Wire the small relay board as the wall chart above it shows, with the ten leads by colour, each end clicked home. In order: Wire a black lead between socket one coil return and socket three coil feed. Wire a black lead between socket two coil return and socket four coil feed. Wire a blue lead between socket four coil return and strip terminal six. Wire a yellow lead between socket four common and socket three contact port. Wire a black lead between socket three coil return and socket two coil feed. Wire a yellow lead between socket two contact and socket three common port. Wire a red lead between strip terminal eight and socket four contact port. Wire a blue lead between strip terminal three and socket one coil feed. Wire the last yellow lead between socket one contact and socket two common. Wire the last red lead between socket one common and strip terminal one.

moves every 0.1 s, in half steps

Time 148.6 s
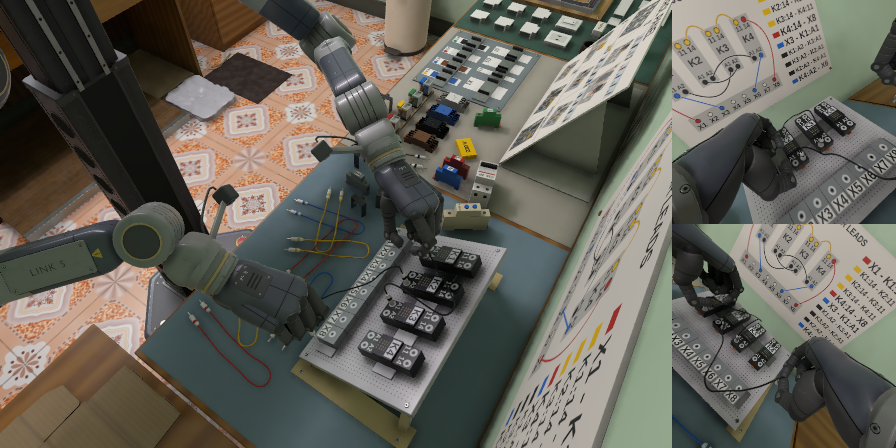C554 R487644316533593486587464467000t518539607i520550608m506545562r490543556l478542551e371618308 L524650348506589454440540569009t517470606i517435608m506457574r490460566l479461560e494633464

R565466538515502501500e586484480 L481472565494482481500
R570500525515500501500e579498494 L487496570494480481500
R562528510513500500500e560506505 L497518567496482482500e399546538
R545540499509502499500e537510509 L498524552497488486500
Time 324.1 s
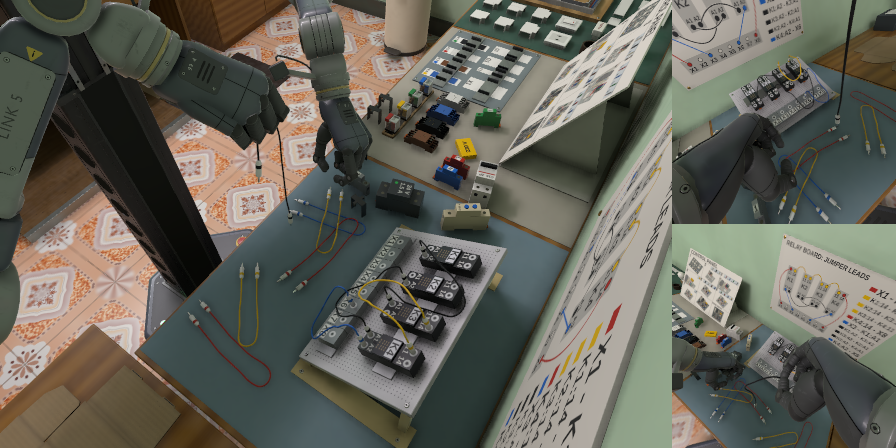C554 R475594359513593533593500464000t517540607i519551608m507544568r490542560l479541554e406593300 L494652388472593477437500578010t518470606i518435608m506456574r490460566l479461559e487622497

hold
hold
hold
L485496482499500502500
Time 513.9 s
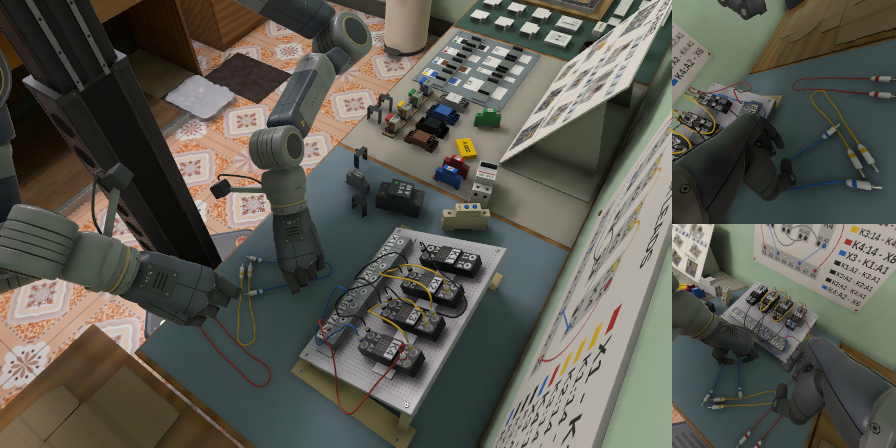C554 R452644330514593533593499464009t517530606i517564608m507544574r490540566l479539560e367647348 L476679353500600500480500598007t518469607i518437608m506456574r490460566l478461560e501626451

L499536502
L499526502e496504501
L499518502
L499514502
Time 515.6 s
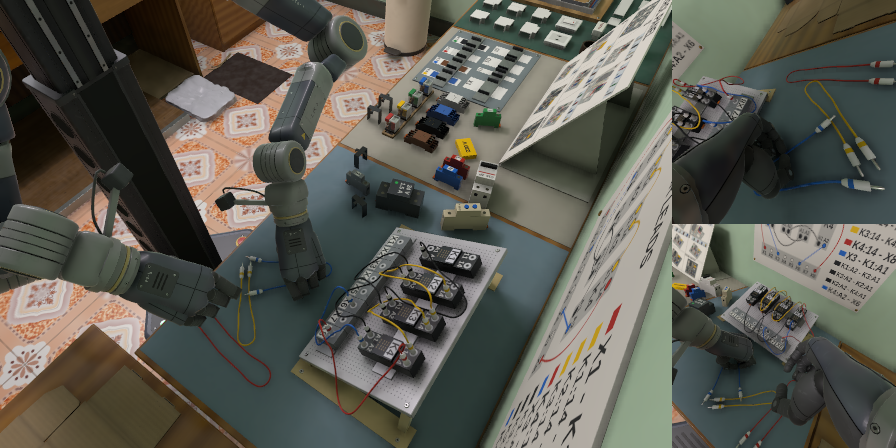C554 R452644330514593533593499464009t517530606i517564608m507544574r490540566l479539560e367647348 L476686352500600500481500598000t518462606i519447607m506456574r490460566l478461560e499628452

Lt500496500i500503501
Li501504500
Lt500496500
Lt500495500i501504499
Lt500499499i500501499
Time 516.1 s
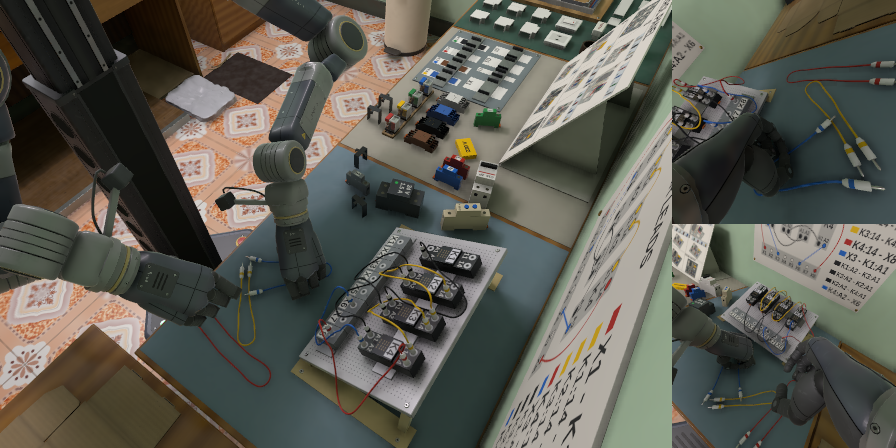C554 R452644330514593533593499464009t517530606i517564608m507544574r490540566l479539560e367647348 L476686352500600500480501598000t518459607i520448608m506456574r490460566l478461560e499628452

Lt500496498i500504498m500500498r500500499l501500498
Lt500496497i500505497m500500497r500500497
Ll501500497
Lm500500497r500500497
Lm500500497r500500497l500500498
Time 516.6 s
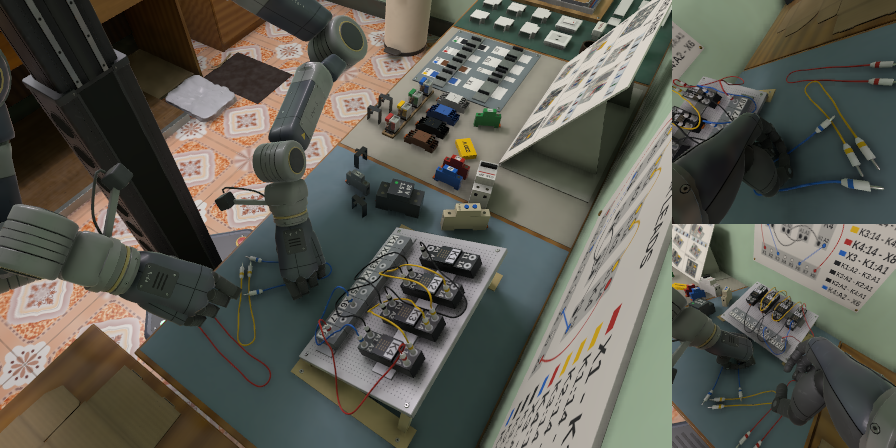C554 R452644330514593533593499464009t517530606i517564608m507544574r490540566l479539560e367647348 L476686352500600500481500598000t518460607i519448608m506456571r491460563l479461557e499628452

Lm500500497l500500498
Lm500500497r500500497l500500498
Lm500500497l500499498
L499494504m500500497r499499498l500499498
L499484504m500500497l500499498
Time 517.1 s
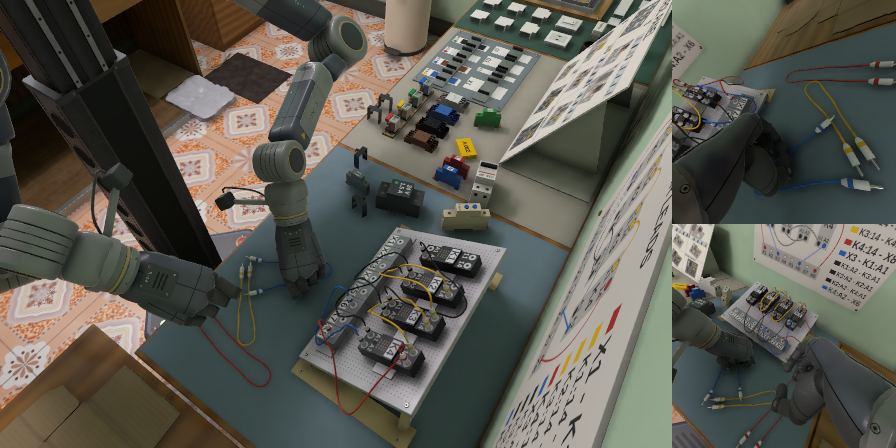C554 R452644330514593533593499464009t517530606i517564608m507544574r490540566l479539560e367647348 L476685353500600500481500598000t518460607i519448608m506456567r490460559l479460554e499628452

L499472502m500499498r499499499
L499462502r500499499l500499499
L499446502497498503500r500499499
L501428503494494511500r500499499e516480508
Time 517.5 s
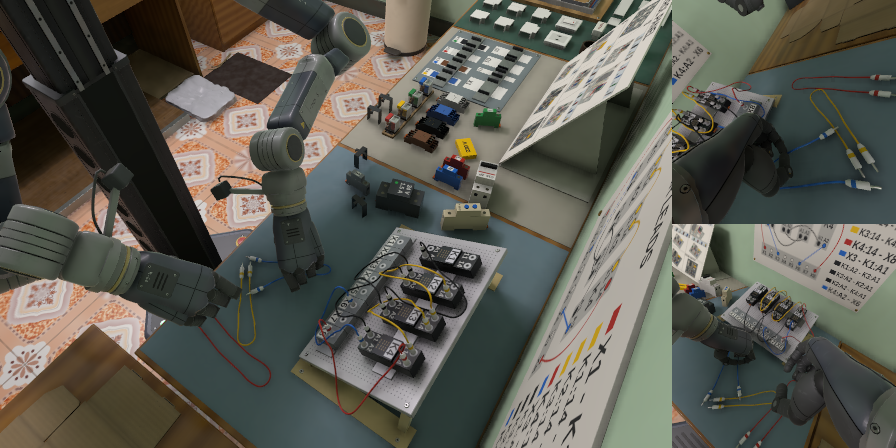C554 R452644330514593533593499464009t517530606i517564608m507544574r490540566l479539560e367647348 L476677353500600499480501598000t518460607i519448608m506455565r490459558l478459552e501626452

L502410505489488517500r500499499e517480517
L502398507486486522500e513486522
L502394507485484524500e509490522
L502392507485484524500e508488518
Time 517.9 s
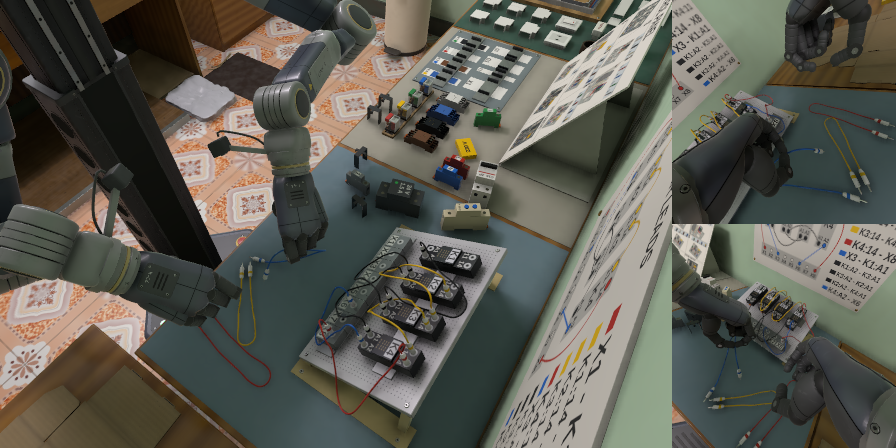C554 R452644330514593533593499464009t517530606i517564608m507544574r490540566l479539560e367647348 L476656353485598489469506595000t518460607i519448608m506455565r490458557l478459552e504623457

L502392507485484524500e509488516
L502394507484484526500e507490511
L501396509484486526500e506490506
L500396511485486524500e508492503
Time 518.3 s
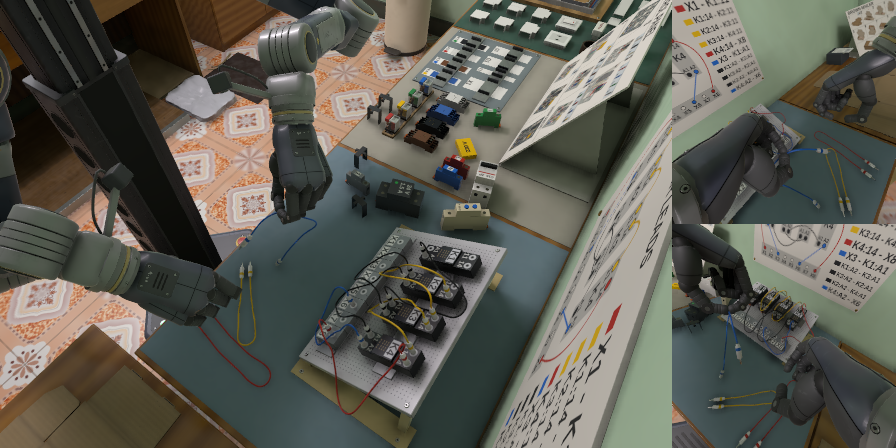C554 R452644330514593533593499464009t517530606i517564608m507544574r490540566l479539560e367647348 L476633354469591474457511590000t518460607i519448608m506455565r490458557l478459552e505621459

L498396516485484524500e508490503
R501500504 L494400521485484524500e509488505
R510508519 L492410527486486522500e508490507
R521518535 L492422527486488521500e506492506
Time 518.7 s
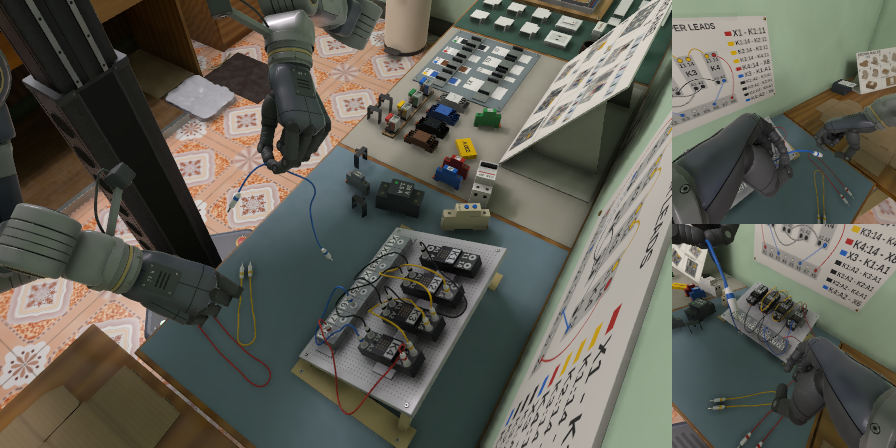C554 R453645331514593533593499464009t517530606i517564608m507544574r490540566l479539560e368647349 L475611358458581460445512583000t518460607i519448608m506455565r490458557l478459552e507618460

R532524548 L494438523489490517500e505492504
R537526552 L495450519491492512500
R531524543 L495464513495494509500
R521516531 L495476509496498505500
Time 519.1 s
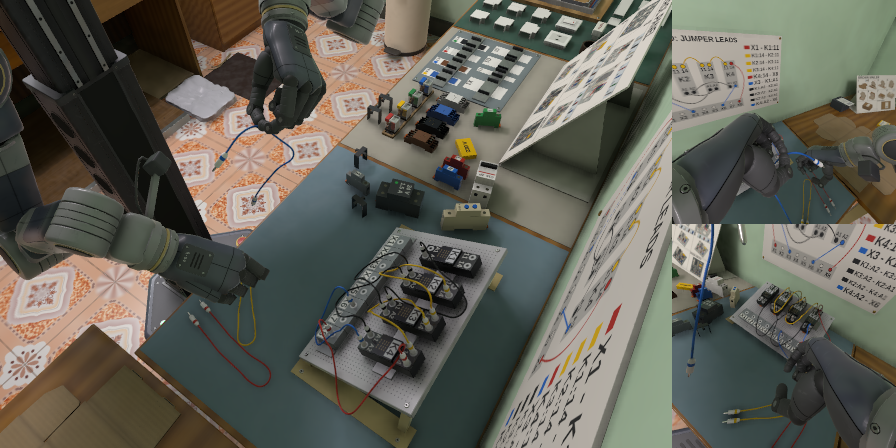C554 R460651341514593533593500464009t517530606i517564608m507544574r490540566l479539560e372650357 L474599361453574452438511578000t518460607i519448608m506455565r490458557l478459552e508616460

R509508516 L496488505
L497496501499500502500
L497500501
hold
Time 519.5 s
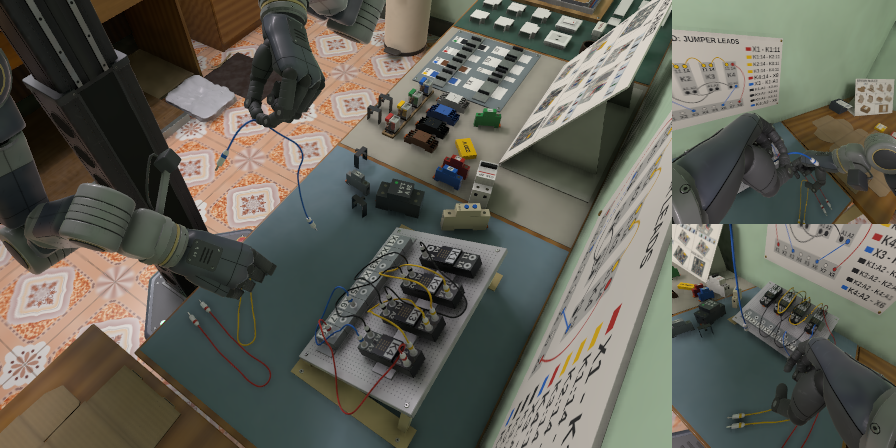C554 R462652343514593533593499464009t517530606i517564608m507544574r490540566l479539560e373651360 L474598362452573451438511578000t518460607i519448608m506455565r490458557l478459552e508616460

hold
hold
hold
L496500501
